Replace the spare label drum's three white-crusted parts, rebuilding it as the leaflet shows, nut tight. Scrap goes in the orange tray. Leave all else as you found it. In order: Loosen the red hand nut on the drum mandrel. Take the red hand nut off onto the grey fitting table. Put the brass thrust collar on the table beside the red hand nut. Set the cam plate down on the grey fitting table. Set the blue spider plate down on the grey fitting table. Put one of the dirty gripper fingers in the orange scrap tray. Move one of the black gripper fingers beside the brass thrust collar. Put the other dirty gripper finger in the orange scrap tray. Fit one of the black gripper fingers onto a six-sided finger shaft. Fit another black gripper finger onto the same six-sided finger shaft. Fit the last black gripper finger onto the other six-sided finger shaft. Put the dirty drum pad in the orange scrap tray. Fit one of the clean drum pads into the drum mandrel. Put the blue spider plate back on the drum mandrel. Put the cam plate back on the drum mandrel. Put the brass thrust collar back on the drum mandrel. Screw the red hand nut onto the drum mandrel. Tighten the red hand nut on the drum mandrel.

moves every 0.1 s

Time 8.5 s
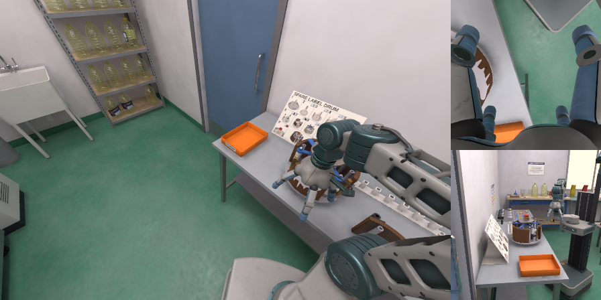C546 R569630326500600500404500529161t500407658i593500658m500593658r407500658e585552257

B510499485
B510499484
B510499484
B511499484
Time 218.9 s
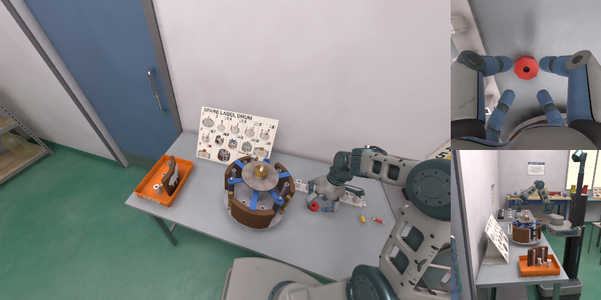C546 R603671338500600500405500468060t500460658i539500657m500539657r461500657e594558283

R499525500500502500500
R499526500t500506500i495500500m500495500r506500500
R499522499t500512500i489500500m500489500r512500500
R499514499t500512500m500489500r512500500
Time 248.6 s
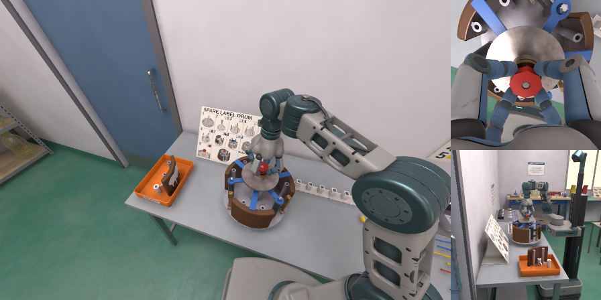C546 R535621347501600500576499435041t500470656i530500657m500530657r470500657e571560285

R500499500501499501500t500499500i501500500m500501500r499500500
R500499500501495501500t500497500i503500500m500503500r497500500
R500499500500477500500t500495500i505500500m500504500r495500500
R500500500499458499500t500493500i507500500m500506500r494500500
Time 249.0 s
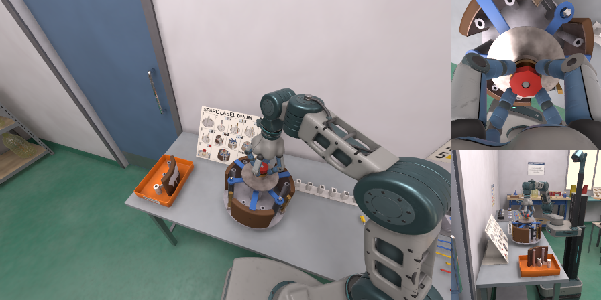C546 R535621347500600500585501448047t500467656i533500657m500533657r467500657e571560284

R500500500500449500500t500495501
R500500500500447500500i503500500
R501500500500447500500
R500500500500447500500
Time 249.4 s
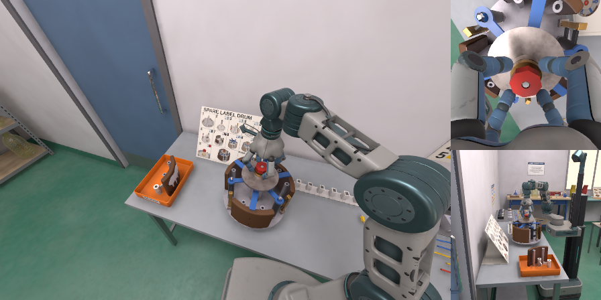C546 R535621347500600500597500523057t500462657i538500657m500538657r462500657e571560285

R500500500500447500500
R500500500500447500500
R499500500500447500500
R500500500500447500500
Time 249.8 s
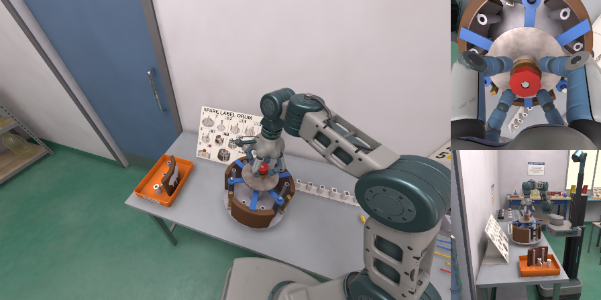C546 R535621347500600500552500585058t500462657i538500657m500538657r462500657e572560285

R500500500500447500500e501498500
R500500500500447500500
R500500500500447499500
R500500500500447500500
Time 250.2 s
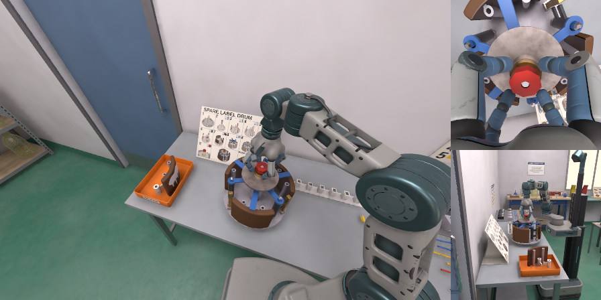C546 R535621347500600500485500599058t500462657i538500657m500538657r462500657e572559285

R499500499500447500500
R500500500500447500500
R500499500500447500500
R500499500500447500500
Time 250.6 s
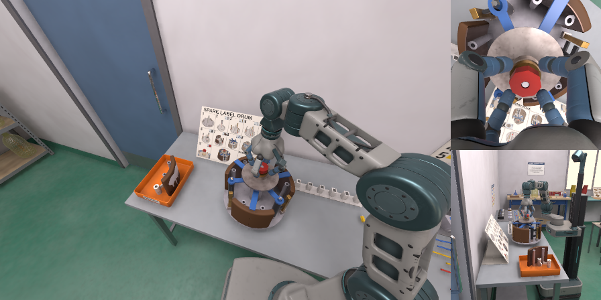C546 R535621347500600500418500558058t500462657i538500657m500538657r462500657e572559285

R500500500500448500500
R500500500500448500500
R500500500501447500500
R500500500501447500500
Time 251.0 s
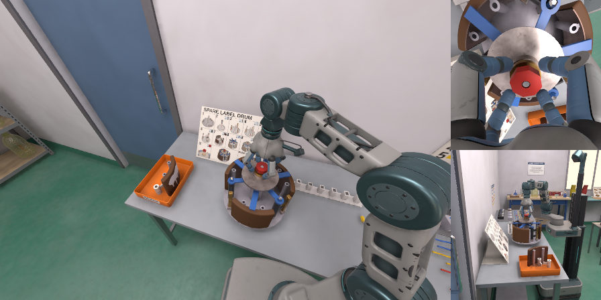C546 R535621347500600500401500483058t500462657i538500657m500538657r462500657e572558285

R500500500500447500500
R500500500500447499500
R500500500500447500500
R500499499500447500500
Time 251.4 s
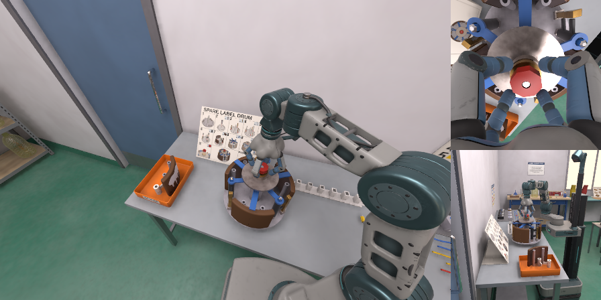C546 R535621347500600500452500412058t500462657i538500657m500538657r462500657e572558285

R500500500500447500500
R500500500500450500500t500506500i494500500m500494500r505500500
R500500500501469500500t500512500i488500500m500488500r511500500
R500500500501489500500t500512500i488500500m500488500r511500500
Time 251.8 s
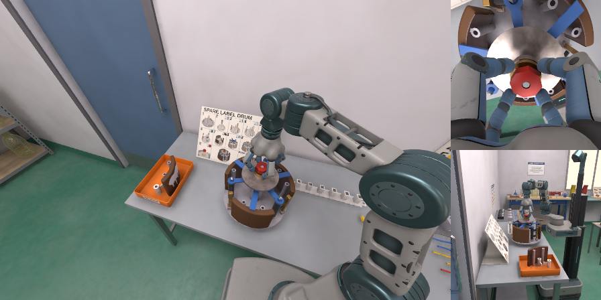C546 R535621347500600500516500401048t500467658i534500657m500534657r466500657e572557285

R500500500500498500500t500501500i498500500m500499500r501500500
R500500500500503500500t500507496i488500494m500488494r511500495
R500500500500522500500t500516492i476500488m500475488r523500489
R500500500500542500500t500521490i469500483m500468483r530500484
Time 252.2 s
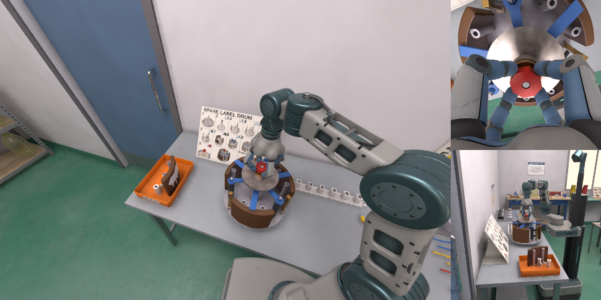C546 R535621347500600500513500401041t500470657i530500657m500530657r470500657e572557285

R500499500500551500500
R500499500500552500500r529500485
R500499500500552500500
R499499500500552500500
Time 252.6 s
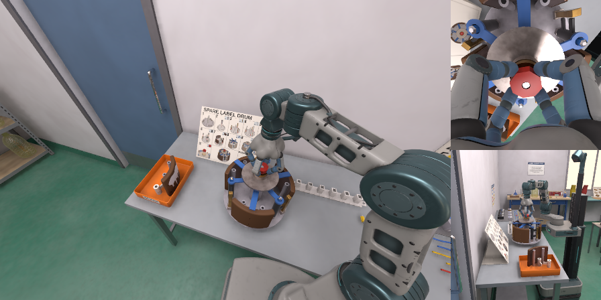C546 R535621347500600500434500425039t500471656i529500657m500529657r471500656e572557285

R499499500500552500500e498504500
R499499500500552500500
R499499500500552500500
R499499500500552500500
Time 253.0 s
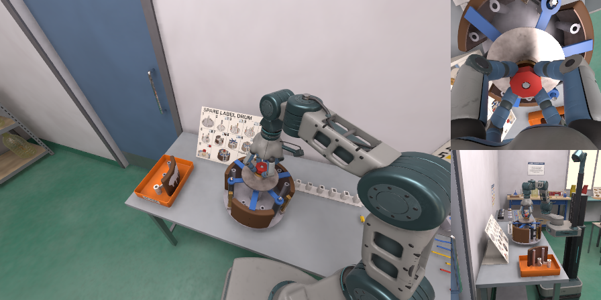C546 R535622347500600500400500493039t500471656i529500657m500529657r471500656e572558285

R499499500500552500500
R499499500500552500500
R499499500500552500500e499504500
R499499500500552500500
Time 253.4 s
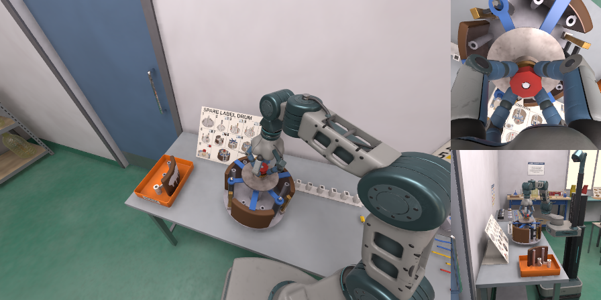C546 R535621347500600500424500565039t500471656i529500657m500529657r471500656e572558285

R500499500500552500500
R500499501500552500500
R500499501500552500500
R500499501500552500500
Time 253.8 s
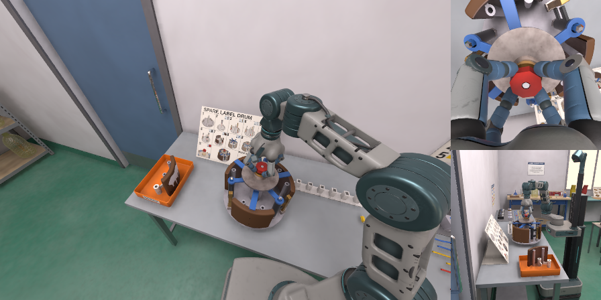C546 R535621347500600500492500600039t500471656i529500657m500529657r471500656e571559285

R500499500500552500500
R500499500501551500500
R500499500501544500500
R500499501500537501500
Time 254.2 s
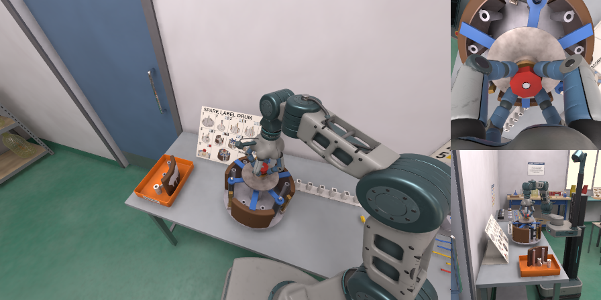C546 R535621347500600500555500584039t500471656i529500657m500529657r471500656e571559284

R500499501500534501500
R500499500500533500500
R500499500500532500500
R500499500500532500500
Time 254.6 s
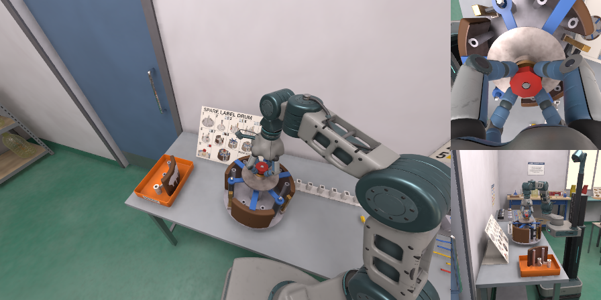C546 R535621347500600500588500547039t500471656i529500657m500529657r471500656e572559285

R500499500500533500500
R500499500500533500500
R500499500500533500500e498504499
R500499500500533500500
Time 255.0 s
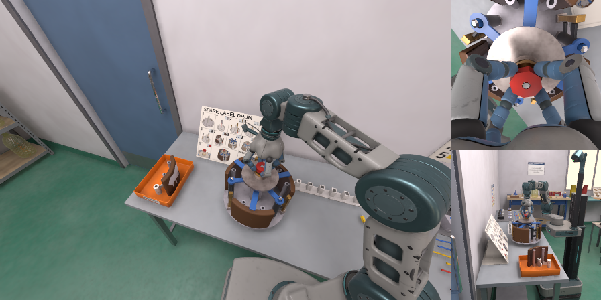C546 R535621347500600500600500495039t500471656i529500657m500530657r471500656e571560284

R500499500500534500500
R500499500500534500500
R500499500501535500500
R500499500500533500500
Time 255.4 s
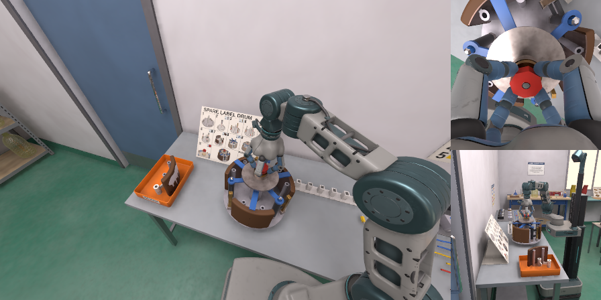C546 R535621347500600500586500450039t500471656i529500657m500530657r471500656e571560284

R500499500500522500500
hold
hold
Rt500514494i477500489m500476489r522500490
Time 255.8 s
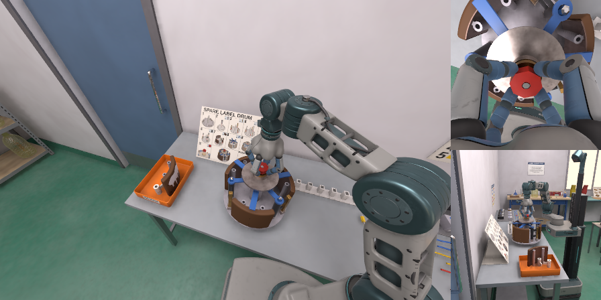C546 R535621347500600500578500437040t500471656i529500657m500530657r471500656e571561284

R500498500500504500500t500505498i492500497m500492497r508500497
R500495500500502500500t500499500i501500500m500501500r499500500
R500491500500499500500t500497500i503500500m500503500r497500500
R500488500500494500500t500495500i505500500m500505500r496500500
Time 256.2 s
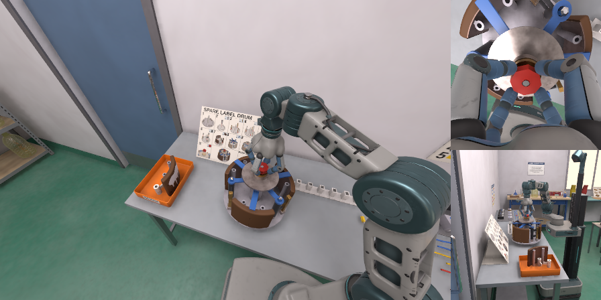C546 R535619347500600500579500439045t500468657i532500657m500533657r468500657e571561285

R500489500500490500500t500488500i512500500m500511500r489500500
R500490500500489500500i510500500
R500490500500489500500t500493500m500507500r493500500
R500488500500493500500
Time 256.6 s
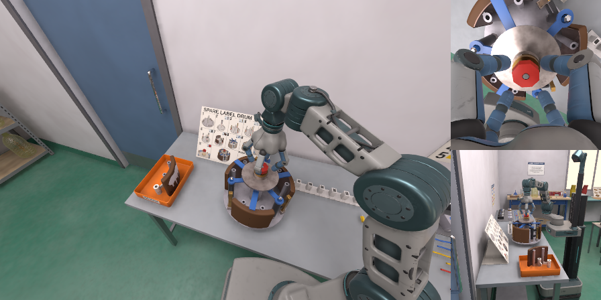C546 R535614347500600500588500453066t500457657i542500657m500542657r458500657e571560285

R500485500500496500500t500494500i507500500m500507500r493500500
R500481500t500483500i517500500m500517500r483500500
R500478500
R500477500t500490500e503482504
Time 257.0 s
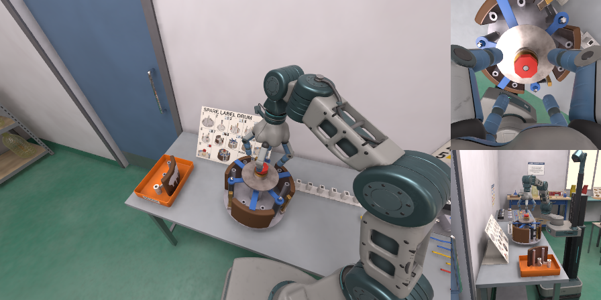C546 R535606347500600500589500454095t500442657i556500657m500557657r444500657e571559286

R500471500i505500500r495500500
R498463500e493485504
R500463499
R498471499
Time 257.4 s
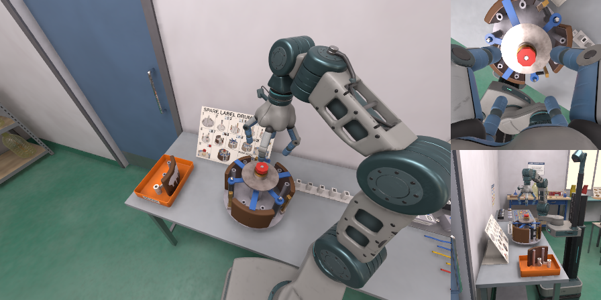C546 R535593347499600500589501455099t500441657i559500657m500559657r441500657e570552288

R500483500
hold
hold
R500500500
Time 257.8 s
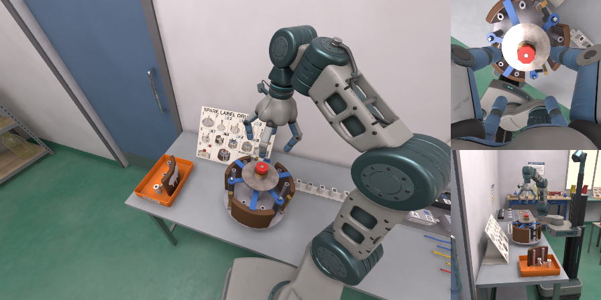C546 R535589347500600500589500454099t500441657i559500657m500559657r441500657e569552289

hold
hold
hold
hold
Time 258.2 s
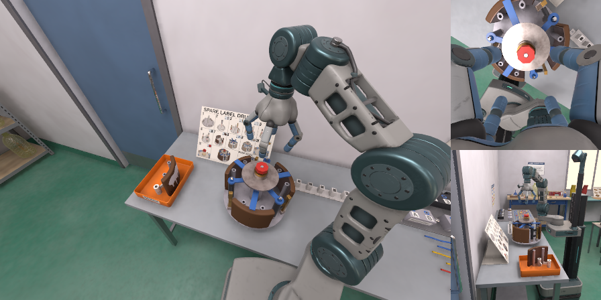C546 R535588347500600500589500454099t500441657i559500657m500559657r441500657e568552289

hold
hold
hold
hold
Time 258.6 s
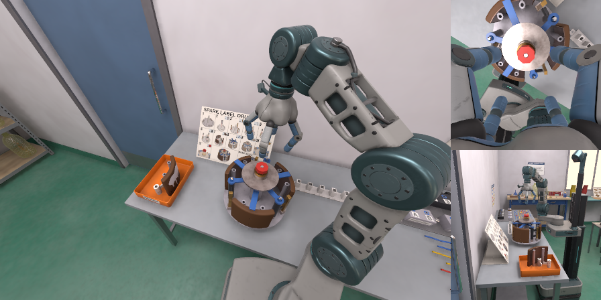C546 R535588347500600500589500454099t500441657i559500657m500559657r441500657e568552289

done
